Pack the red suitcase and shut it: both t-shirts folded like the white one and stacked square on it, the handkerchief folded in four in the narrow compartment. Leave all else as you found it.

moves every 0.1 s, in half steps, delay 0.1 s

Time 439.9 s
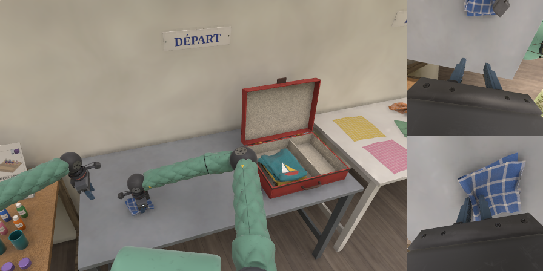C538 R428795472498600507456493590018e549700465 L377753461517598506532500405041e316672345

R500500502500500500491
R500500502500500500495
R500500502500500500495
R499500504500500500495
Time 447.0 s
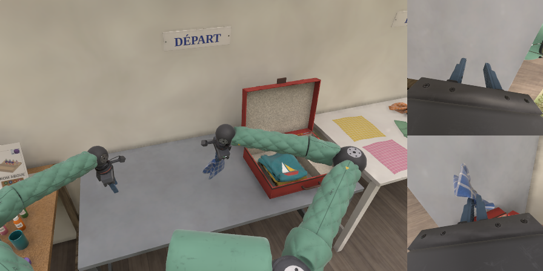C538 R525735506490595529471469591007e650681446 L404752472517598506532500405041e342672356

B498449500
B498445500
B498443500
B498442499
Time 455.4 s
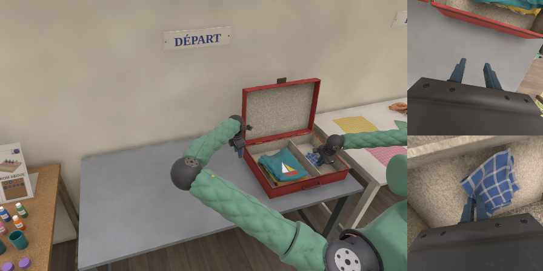C538 R681791554492597522470477593007e801700507 L554752533517598506531500405041e491672417

hold
hold
hold
hold
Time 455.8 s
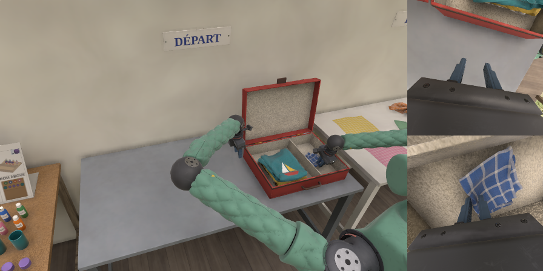C538 R681791554492597521470477593016e801700507 L554752533517598506531500405041e491672417

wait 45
R501498496499500498500e487492511
R504498491493500496500
R508498485487500495500
R511500478481502493500
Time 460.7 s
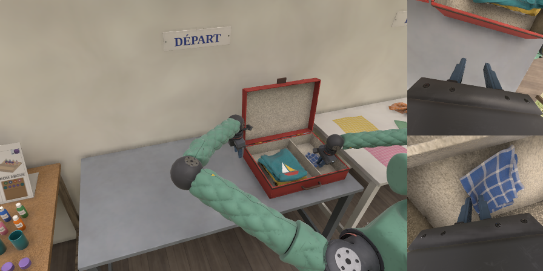C538 R682791553494598518470481593016e801699507 L554752533517598506531500405041e491671417

R512496474479500493500
R511494470479500493500
R511490470483500494503
R508478477489500495500
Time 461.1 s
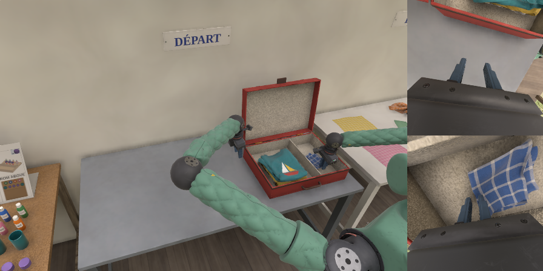C538 R684791548499600503470497595016e800698508 L554752533517598506531500405041e491672417

R503460486496500499510
R501438496500500502500
R500422508501500504508e505478495
R498418524501500506500e500476498
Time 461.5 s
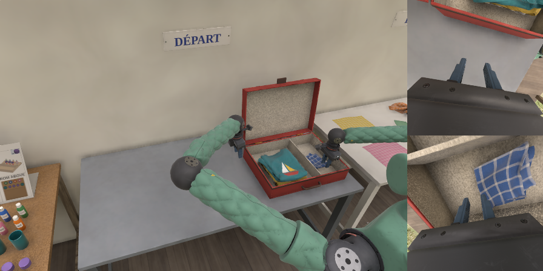C538 R685781546499600500469499595034e802697506 L554752533517598506531500405041e491672417

R495422540502500509510e493478502
R493428548502500509500
R494430550502500511506
R497444540500500508500
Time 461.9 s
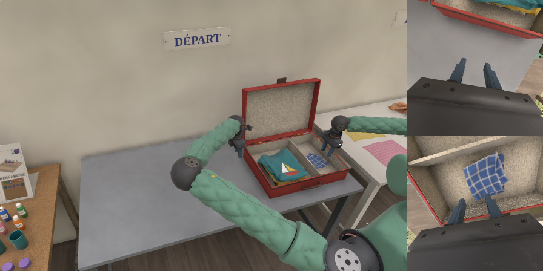C538 R684764557491600501470496595050e804691504 L553752533517598506531500405041e491672417

R497460528501500506500
R497478514
hold
R499496498
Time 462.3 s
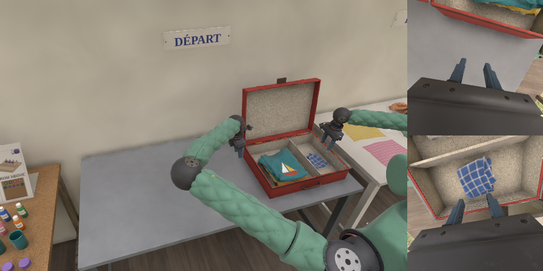C538 R684759561489599501470495595050e804690504 L554752533517598506531500405041e491672417

hold
R499498498502500500494
R496502507503500497500
R492510517504500493483
R485520529506500491500
R481530537509502488488
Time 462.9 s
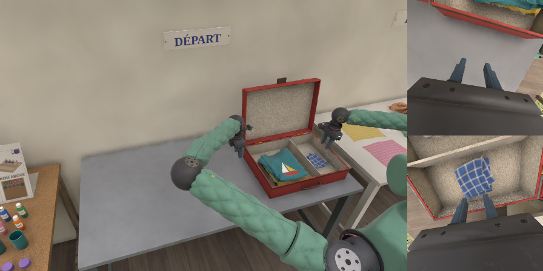C538 R683760563491600503469494595033e802690506 L554752533517598506531500405041e491672417

R483534537510502486500e445496540
R483534537510500486489e443498540
R484536533512500486500e439500539
R487542530512500486490
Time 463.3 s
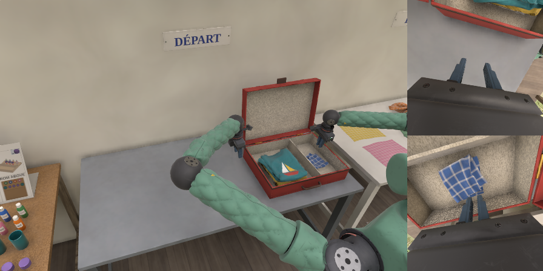C538 R680768572500600509469491595010e792689512 L554752534517598506531500405041e491672417

R487542530510500486500
R490542526507500487500
R492548523506500493500
R495548521
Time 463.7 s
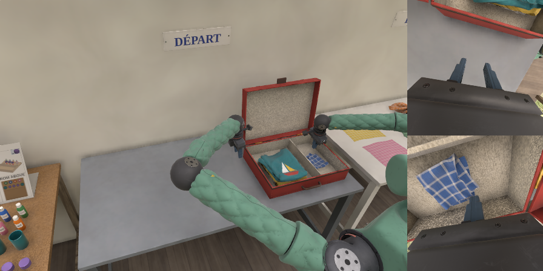C538 R677778578510598515468489594000e783691518 L554752533517598506531500405041e491672417

R497538514
R498528508
R498526501
R500526498e476512513
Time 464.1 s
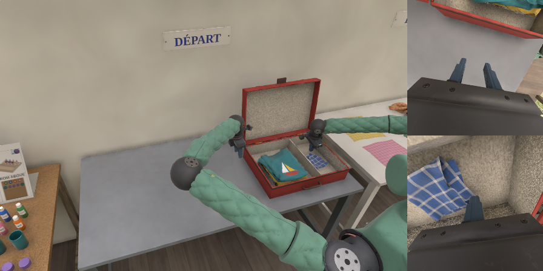C538 R676787582511598517468488594000e780694520 L554752533517598506531500405041e491672417

R500520498
R500514498
R505506497
R509502496
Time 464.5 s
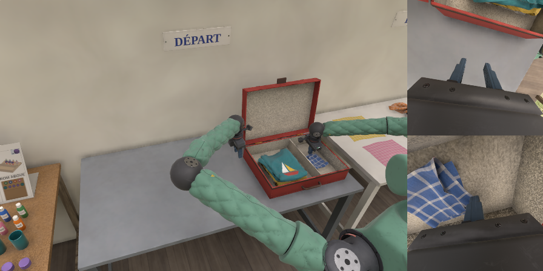C538 R676792582511598517468488594000e779696521 L554752533517598506531500405041e491672417

R515502497
R519502498
R519502498
R517500498
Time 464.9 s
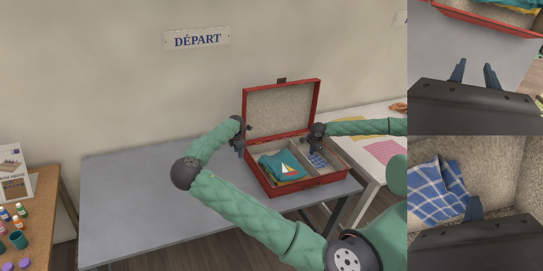C538 R679792582511598517468487594000e781696520 L553752533517598506531500405041e491672417

R511494498
R505484497500500500510
R499464494500500500507
R498448491500500500511
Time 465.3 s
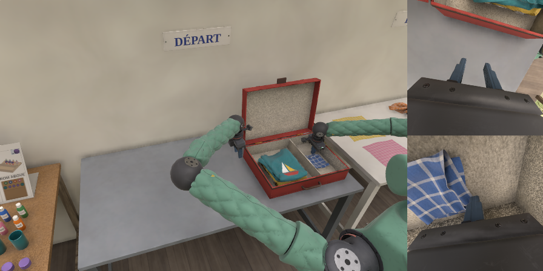C538 R681792582511598517469488594000e783696519 L554753534517598506531500405041e491672417

R495446488500500502500
R495454485499500506520e498486500
R497448479496500509500
R496434472495500513511
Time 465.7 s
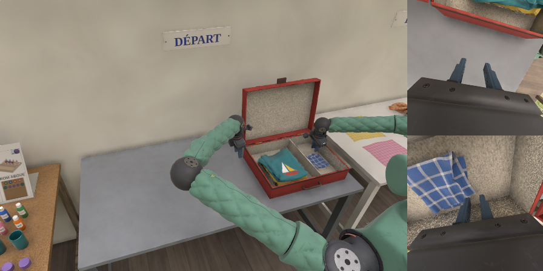C538 R681782580509598516469487594024e785693517 L554752533517598506531500405041e491672417

R500428467496500516500
R503428464496498516510
R505432460497498514500
R503432460497498514505e527490480
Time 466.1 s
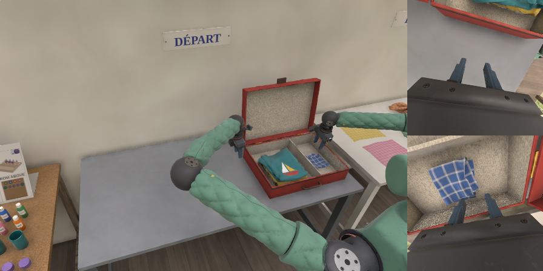C538 R681768574498599513470487594045e794690511 L554752533517598506531500405041e491672417

R504446464497500512500
R505464472498500508500
R502480484499500504500
hold
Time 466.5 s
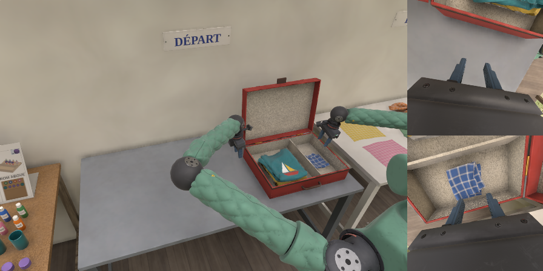C538 R682757567490599512470486594050e801689506 L554752533517598506531500405041e491672417

hold
hold
R496478499500506500500
R490458500501514502503
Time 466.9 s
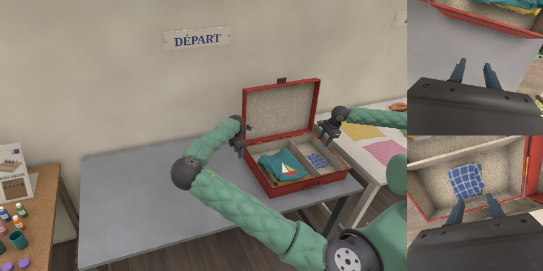C538 R682757567489599511470486594050e802689505 L554753534517598506531500405041e491672417

R481434502503524503500
R476420505505530503506e473472516
R473414508505532503500e467464519
R471414510505532503500e464464520
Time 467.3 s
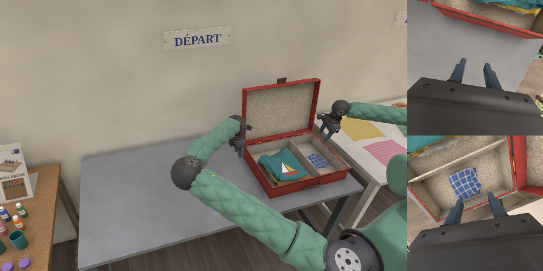C538 R679745568489598515486484598056e800685506 L554752533517598506531500405041e491672417

R469414509505534503500e458464523
R469418509505532503505
R467418511503532505500
R466420512503532505504
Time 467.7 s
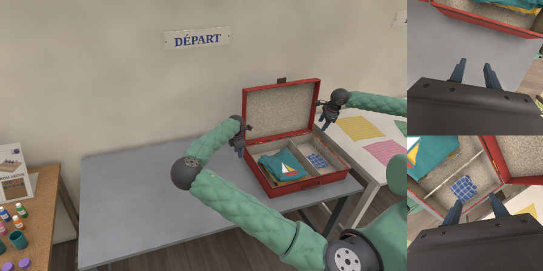C538 R672727570491597521510480597061e794677509 L554753533517598506531500405041e491672417

R464420512502532507500
R464418514502532509503e452462519
R461416515504532511500e450462519
R459418515504530511504e448464518
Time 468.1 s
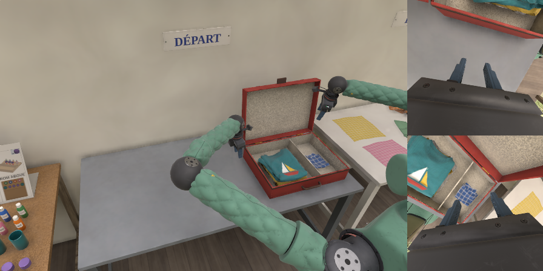C538 R665710574491597524535480592068e786669512 L554752533517598506531500405041e491672417

R457420516502530511500e444464519
R457424518502530511503
R452424521502532511500
R453432524502532511504
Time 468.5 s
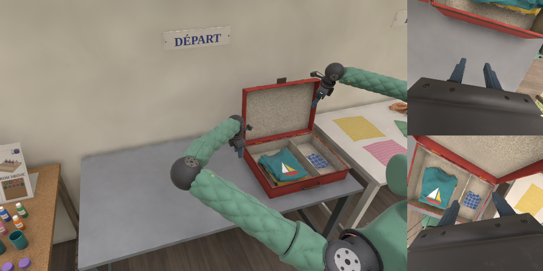C538 R656694578489595528556483581075e777661514 L554752533517598506531500405041e491672417

R452436528504532511500
R450438529504532511503
R449446531502530511500
R446452536500530510503e417472519
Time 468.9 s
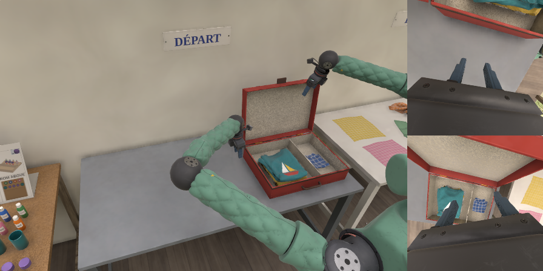C538 R646680585489594531575487565082e766654517 L554752533517598506531500405041e491672417

R444458544498530510500
R441460550498530510503
R443470556498530510500
R446482561498526510500
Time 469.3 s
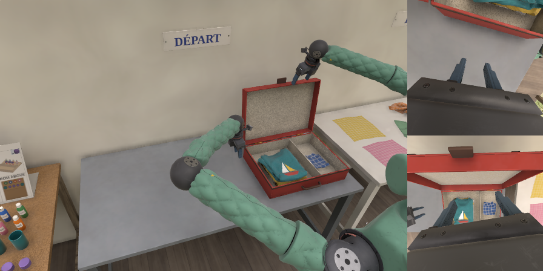C538 R634671595489594532588494546088e750648520 L553752533517598506531500405041e491672417

R451496568501520506500
R459506568501512504500
R472512557501506502500
R484512541502504500500
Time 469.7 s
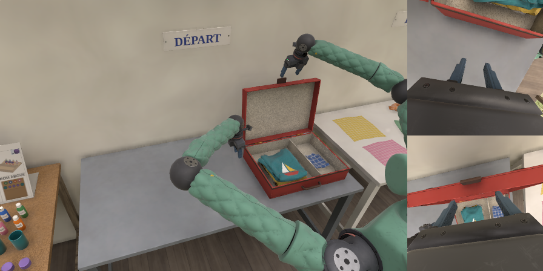C538 R622671611489594532595500532088e730649524 L553753533517598506531500405041e491672417

R493506521
hold
hold
hold
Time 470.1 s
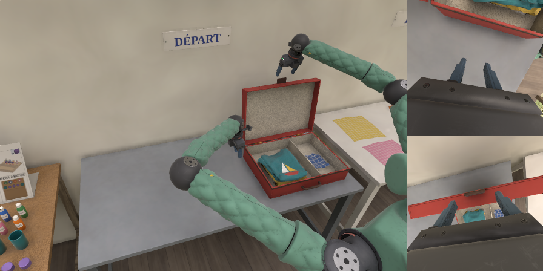C538 R620672615490594533595499530088e727649525 L553752533517598506531500405041e491671417

hold
hold
R502498499
R505498497
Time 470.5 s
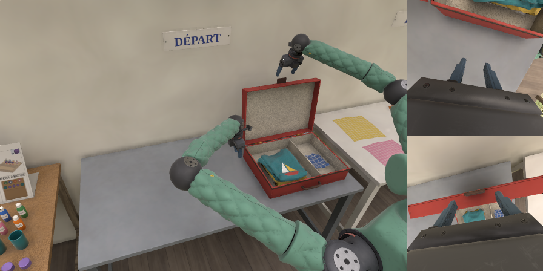C538 R620672615490594533595499531088e727650525 L553752533517598506531500405041e491672417

R505498497
hold
hold
hold
R500506500
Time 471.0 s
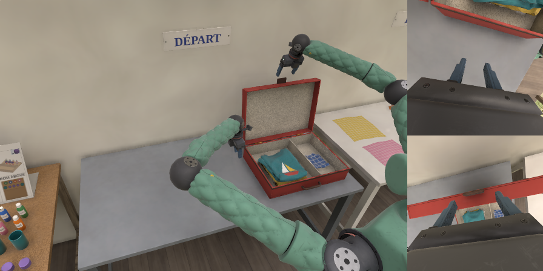C538 R621673615490594533595499531088e728650525 L553752533517598506531500405041e491671417

R499514504500500500496e474512506
R496526507
R494532509
R496538509500500500497
